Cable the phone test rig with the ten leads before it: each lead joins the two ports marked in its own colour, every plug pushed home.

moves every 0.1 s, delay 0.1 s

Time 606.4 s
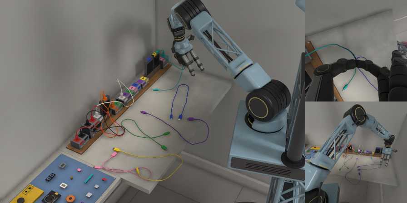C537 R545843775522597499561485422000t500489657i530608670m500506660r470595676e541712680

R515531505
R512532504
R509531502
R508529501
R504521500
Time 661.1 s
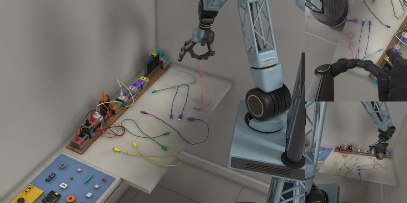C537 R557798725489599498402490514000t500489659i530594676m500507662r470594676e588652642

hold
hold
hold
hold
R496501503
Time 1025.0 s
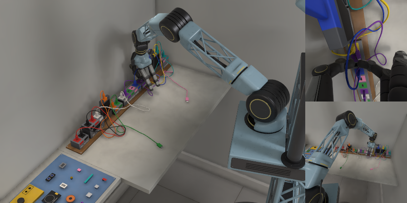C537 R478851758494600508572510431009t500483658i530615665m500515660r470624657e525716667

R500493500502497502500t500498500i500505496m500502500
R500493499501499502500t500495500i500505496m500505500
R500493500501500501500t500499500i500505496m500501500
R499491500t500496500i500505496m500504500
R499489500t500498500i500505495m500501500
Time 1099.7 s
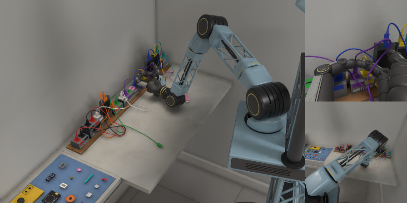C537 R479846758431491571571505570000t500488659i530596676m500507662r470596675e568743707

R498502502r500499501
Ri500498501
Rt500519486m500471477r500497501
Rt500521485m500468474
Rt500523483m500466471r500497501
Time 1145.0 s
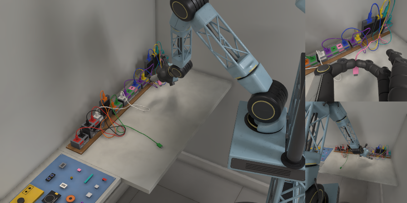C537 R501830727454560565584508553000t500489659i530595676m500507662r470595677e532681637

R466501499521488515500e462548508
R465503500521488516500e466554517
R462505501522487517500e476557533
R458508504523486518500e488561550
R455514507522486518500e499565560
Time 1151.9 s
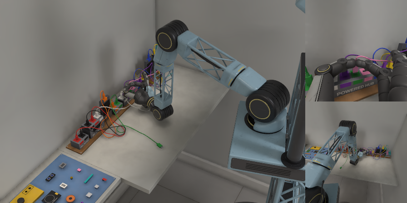C537 R465845732434495575575501566000t500488660i530607670m500507663r470607670e520733670

Ri500505497r500505497
Ri500504497
Rr500503498
Rt500507496i500502498m500490494r500502498
Rt500513492i500501500m500480487r500500499
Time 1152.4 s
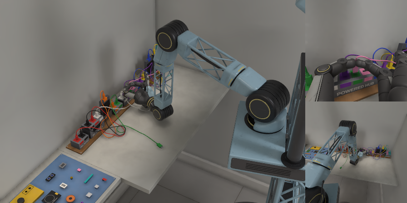C537 R465845732434495575575501566000t500488660i530613666m500507663r470614666e520733670

R501500500t500520486i500496503m500470477r500496503
Rt500525481i500492505m500464469r500492505
Ri500494504m500464468r500492505
R501499500i500493504r500492505
R501497500i500492505r500492505
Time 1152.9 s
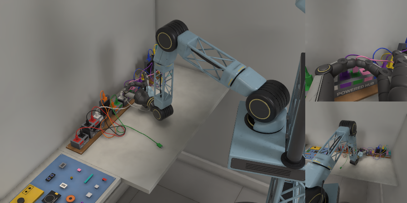C537 R465845732434495575575501566000t500489660i530607670m500507663r470605671e521733670

R501494500i500493504r500492504e499493496
R502491499i500495503r500494503
R501491499t500523481i500497501m500465469r500495502
R501492500t500520484i500497501m500468474r500495502
R503492505499499498500t500517487i500495502m500473479r500493503
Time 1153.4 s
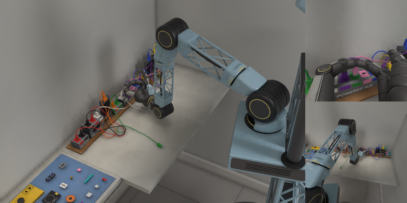C537 R465841732434495575575501566000t500489660i530598675m500507663r470596676e521729668

R505491510499497496500t500514490i500493503m500478484r500493503
R507494516498496495500t500512492i500495502m500482488r500498501
R507500518498496495500t500509493i500501499m500485490r500505498
R505501513499497496500t500507495i500508496m500489493r500510495
R503502506t500506496i500513494m500491494r500514493
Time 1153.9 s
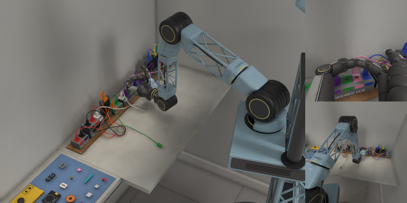C537 R468840739430502572571497570000t500489660i530596676m500507663r470595676e525723670

R501501502i500514493r500514492
Ri500511493r500512493
Ri500508495r500508495
Ri500505496r500506497
hold
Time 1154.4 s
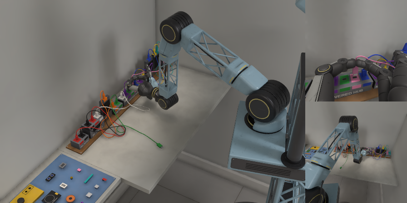C537 R468840739430502571571497570000t500489660i530612667m500507663r470612666e525723671

hold
Ri500502499r500501499
Rr500502498
hold
Rr500500499
R500501499500500501500
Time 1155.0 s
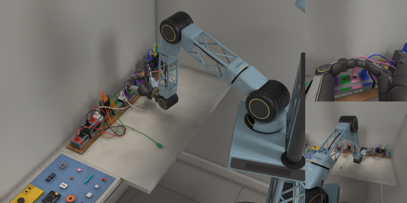C537 R468840739430502571571497570000t500489660i530615665m500507663r470615664e525723671

R501505498502503503500
R501509498505505504500
R500509499504504503500
R499506501t500507495i500499501m500489493r500499501
R498503502i500498502m500488493r500499502
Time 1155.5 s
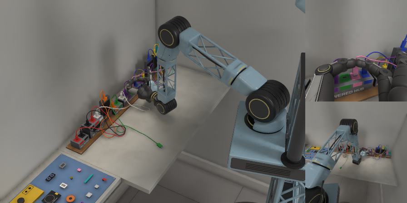C537 R468843739434496575575497566000t500489660i530615665m500507663r470614664e523730671

R498503503t500508495i500496502r500498502
R497503503i500498501r500495503
R498503502t500506496m500490494r500497502
R499503501r500501500
R500502500
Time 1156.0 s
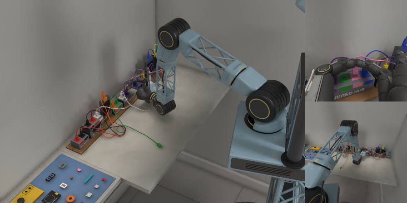C537 R467844740434496575575497566000t500489660i530612667m500507663r470611667e523732672

Ri500502499r500502498
R501502499r500503498
Rt500507495m500489493r500502498
Rm500490494
Ri500501499r500501499
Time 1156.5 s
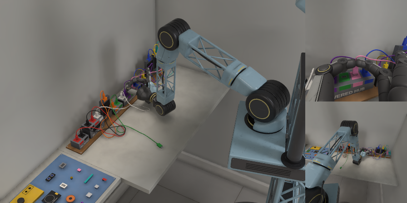C537 R467845740434496575575497566000t500489660i530614666m500507663r470615665e523732672

Rm500489493r500501499
Rt500508495m500488493
Rm500487492
Rt500509494r500499501
Ri500499500m500486491
hold
R500503500t500510493i500499501m500484490r500498501
R501504500
R501506499t500511493i500498501m500483489r500498501
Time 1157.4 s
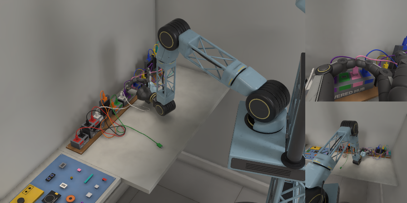C537 R467845740434496575575497566000t500489660i530614665m500507663r470613666e523733672

R501507499
R501508499t500512492i500498501m500481488r500499501
R501508500
R502508500t500513491i500499501m500480486r500498502
R502509499
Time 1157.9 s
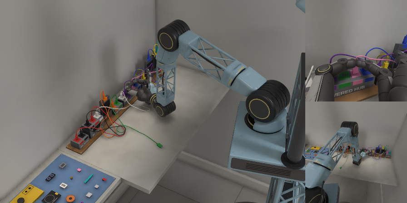C537 R468846740434495575575497566000t500489660i530611667m500507663r470612667e522735673

R501509499t500514490i500498502m500479485r500497501
hold
Rt500515490i500497502m500477484r500498501
hold
Rt500516489i500498501m500476483r500499501
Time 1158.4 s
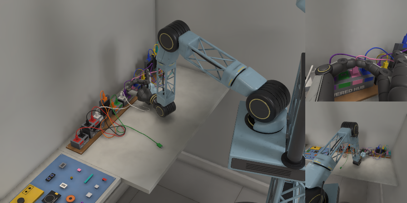C537 R468847740434495575575497566000t500489660i530608669m500507663r470608669e522735673

hold
Rt500516488i500498501m500475481r500498501
hold
Rt500517487i500498501m500473480r500498502
hold
Rt500518487i500498501m500472479r500497501
R502510499m500471478r500499500
R502512498t500519486i500498501r500499500
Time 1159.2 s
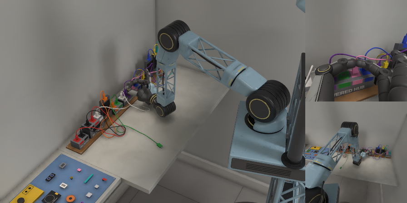C537 R468847740434495575575497566000t500489660i530604671m500507663r470604672e522735673

Ri500498501m500470477r500498501
hold
R501509498t500520485i500498501m500469476r500497502
R501506498t500521484i500498502m500469474
R501504499
R501501499i500497501m500467473r500498501
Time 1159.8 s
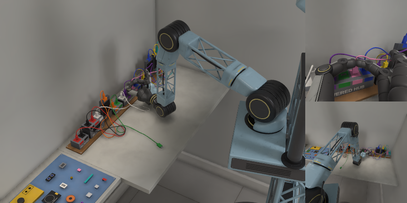C537 R468847740434495575575497566000t500489660i530602673m500507663r470601673e523735673

R501500499
R501499499t500522483i500498501m500466472r500498501e497500497
hold
Rt500523482i500498501m500465470r500497501
hold
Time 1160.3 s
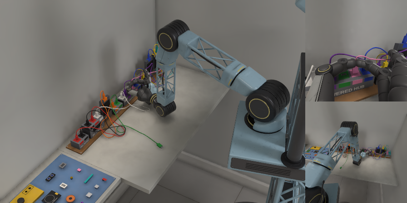C537 R468847740434496575575497566000t500489661i530598675m500507663r470598675e522734672

hold
Rt500524480i500498501m500464468r500498501
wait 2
R500499499500500500500t500521483i500502499m500467472r500502499
R501500499t500510490i500514493m500482484r500514493
R503499497t500497497i500521488m500502495r500517491
R507499493t500492498i500516490m500510497r500521487
R511498489t500491499i500515489m500511498r500516489
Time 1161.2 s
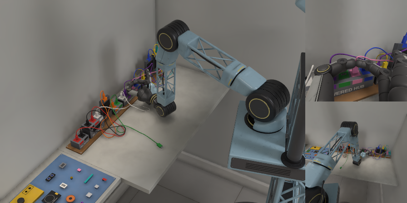C537 R468846740434495575575497566000t500487659i530611668m500509660r470610669e522734672

R515497486t500493499i500511491r500511491
R517495484t500497500i500508493m500503501r500507494
R519494482
R519493481t500501500i500504496
R519493482
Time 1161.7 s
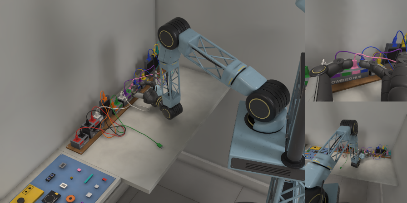C537 R478844730434496575575497566014t500480658i530621660m500518660r470625657e523730671

R516492484i500505496
R513492488i500505496
R508493492i500503497
R505496495
R502498498
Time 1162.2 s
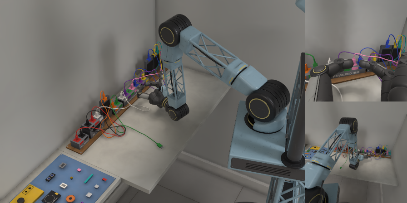C537 R484840725434496575575497566013t500481658i530623658m500517660r470625657e524727671

hold
Ri500503497
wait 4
R498500496
R495500493
R492500488
